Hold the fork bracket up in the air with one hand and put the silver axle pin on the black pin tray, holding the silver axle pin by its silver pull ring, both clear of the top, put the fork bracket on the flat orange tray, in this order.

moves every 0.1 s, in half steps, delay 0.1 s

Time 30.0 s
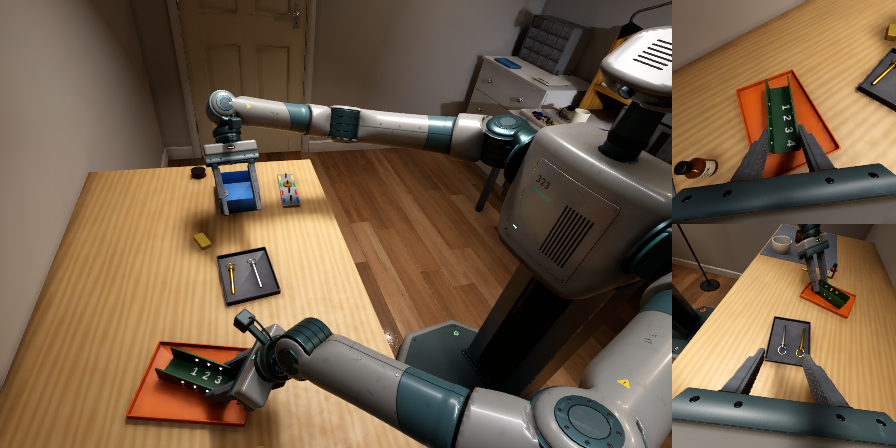C540 R455651432526575439408500461070e518614498 L460677335442579517529501596058e573601285

hold
L504496501
L506482500
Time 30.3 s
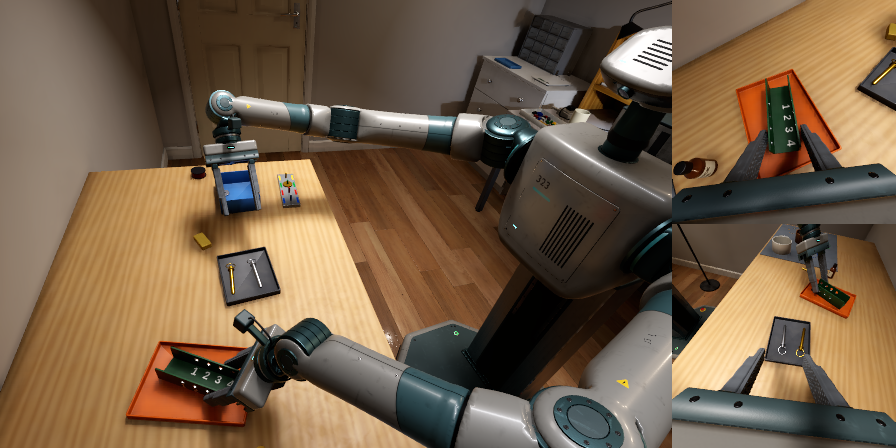C540 R455651432526575439408500461070e518614498 L460677335442579517529501596061e573601285

L511464497
Re498500491 L516440494e509462488
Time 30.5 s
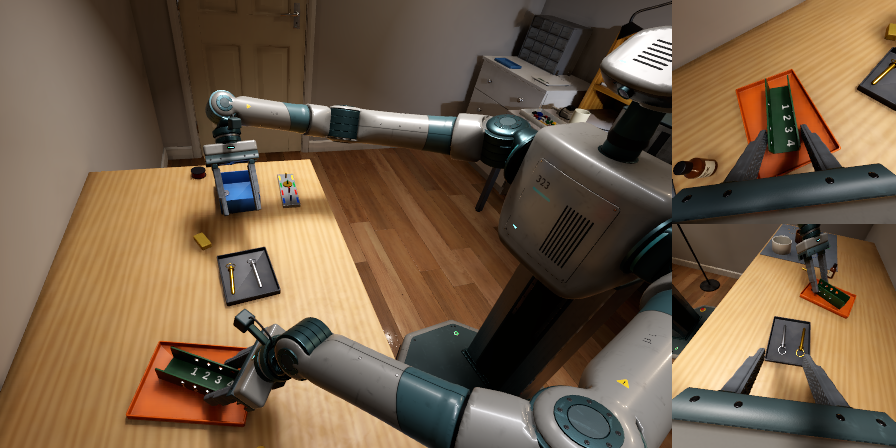C540 R455651432526575439408500461070e518614498 L460676335442579517529501596061e573601285

L524422494
L529404493
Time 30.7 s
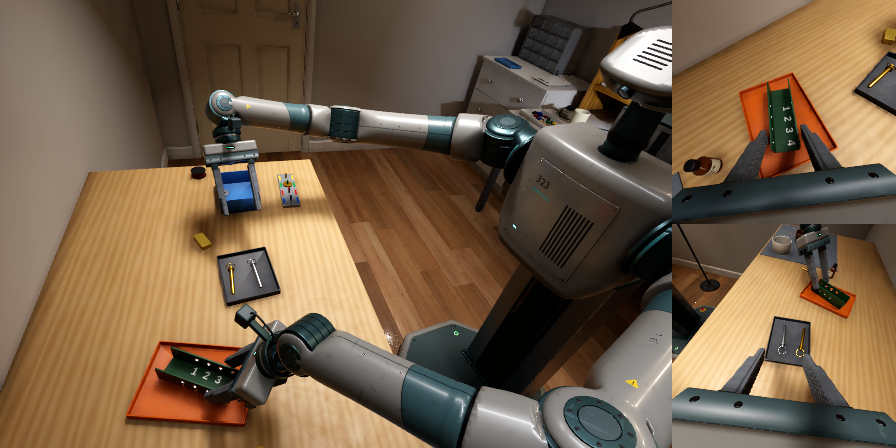C540 R455651432526574439408500461070e518614498 L461672334442579517529501596061e574598283

L531394492
L531396492
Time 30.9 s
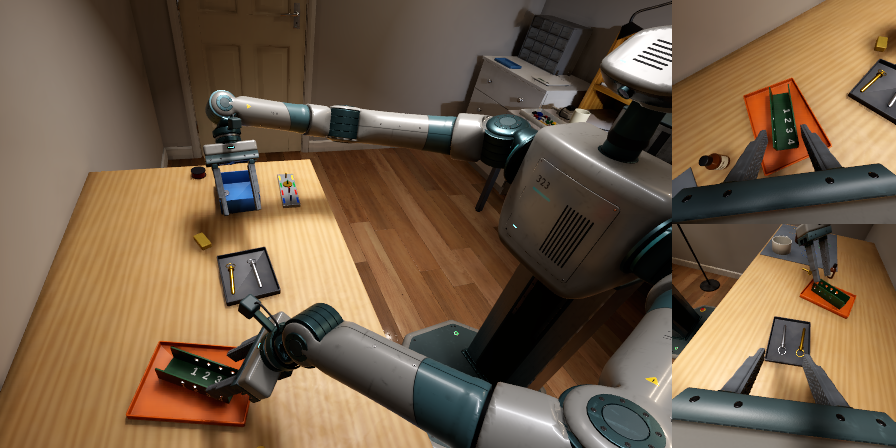C540 R455651432526574439408500461070e518614498 L463664334441579517529501596061e576593281

L529406491500500500539
L524428494
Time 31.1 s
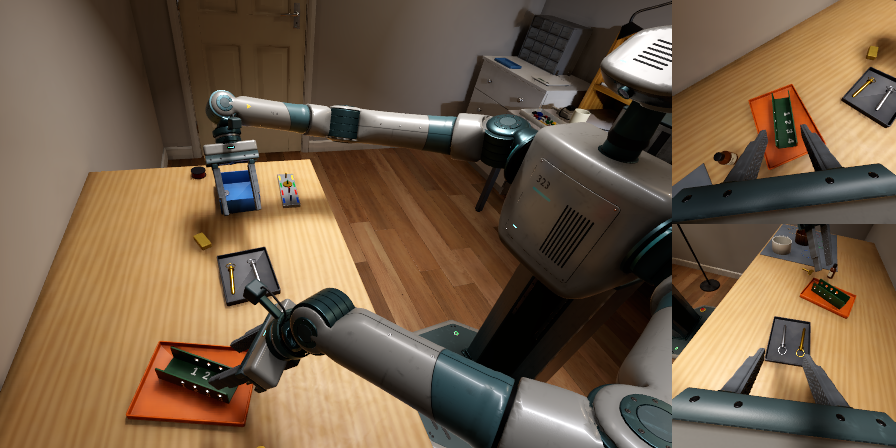C540 R455651432526574439408500461070e518614498 L466653333441579517529501596061e579585278

L517452496
L511476497
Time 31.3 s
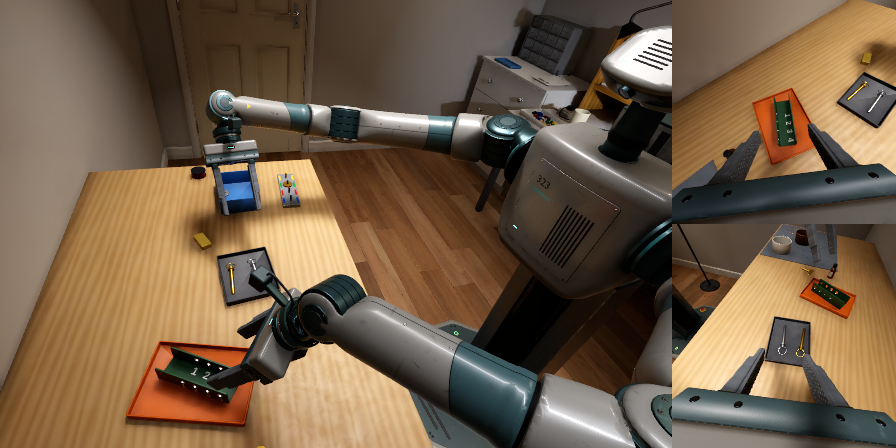C540 R455651432526574439408500461070e518614498 L468647332441579517529501596100e581582277

hold
L502496499
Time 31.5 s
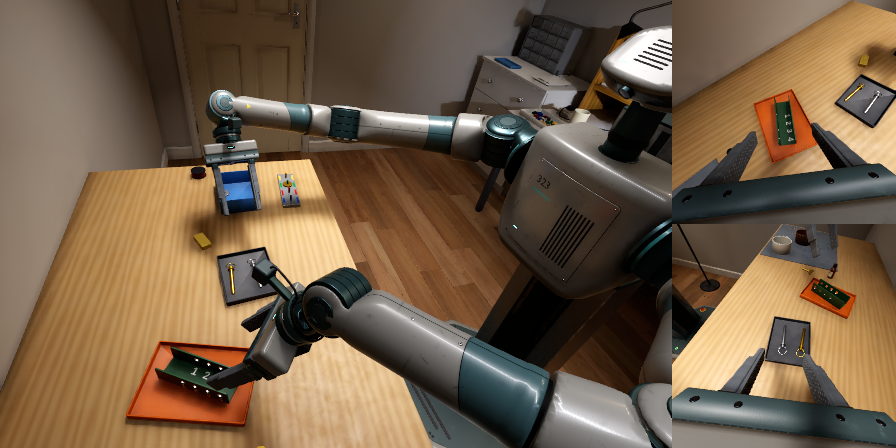C540 R455651432526574439408500461070e518614498 L469645332441579517529501596100e581582276

hold
hold
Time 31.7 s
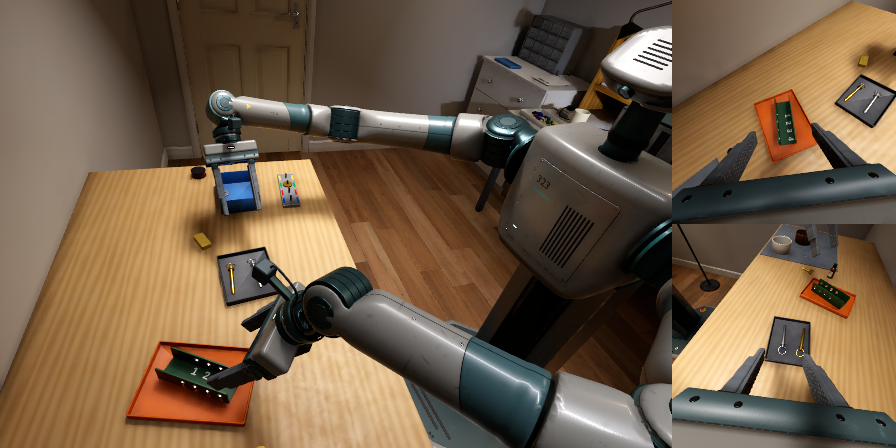C540 R455651432526575439408500461070e518614498 L469645332441579517529501596100e581582276

hold
hold
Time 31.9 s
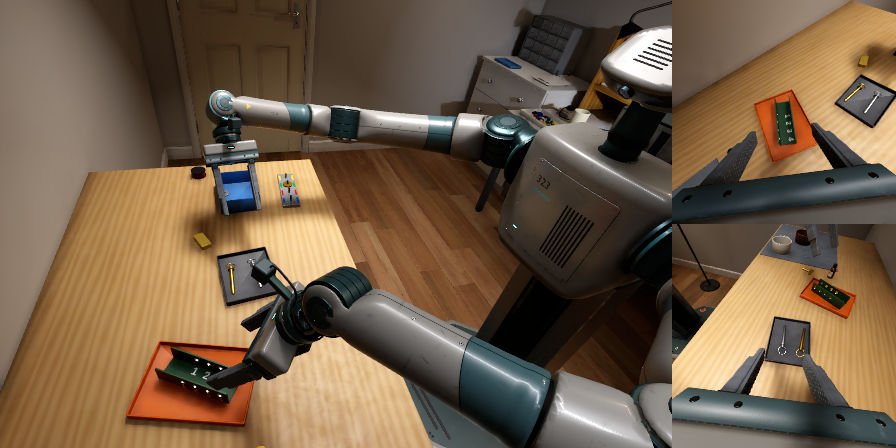C540 R455651432526575439408500461070e518614498 L469645332441579517529501596100e581582276

hold
hold
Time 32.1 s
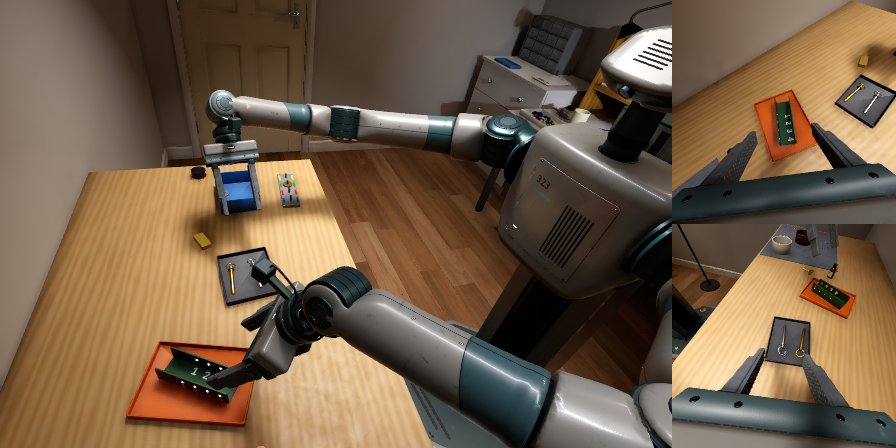C540 R455651432526575439408500461070e518614498 L469645332441579517529501596100e581582276

hold
hold
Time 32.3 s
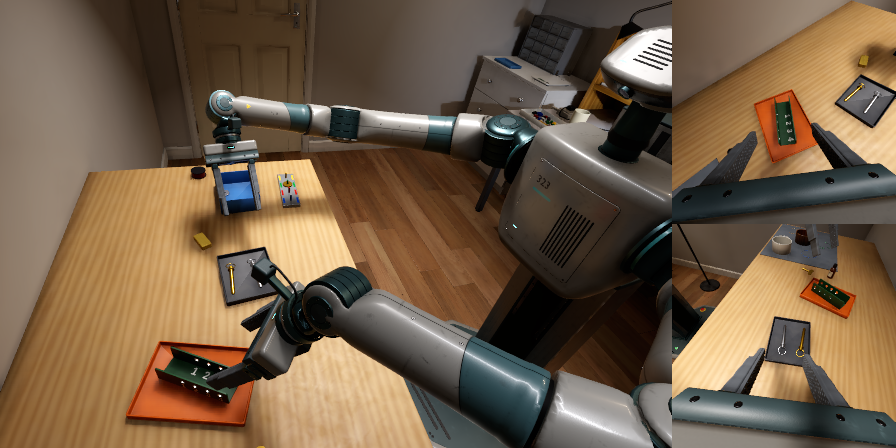C540 R455651432526575439408500461070e518614498 L469645332441579517529501596100e581582276

done
